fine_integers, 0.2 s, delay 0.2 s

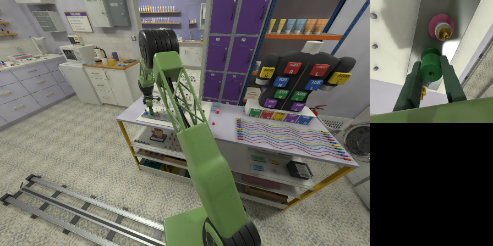R 920 212 895, 0 0 -100, -100 0 0, 30. Base. Head -16 40. Camera 22 172 1495, 74 -21 -64, -27 -96 0
91983,21187,89545,-22174,22190,-13,3028,0,0,0,-2729,6967

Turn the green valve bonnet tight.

91982,21190,89545,-14641,27748,-35,2436,3,9,1,-2740,6968
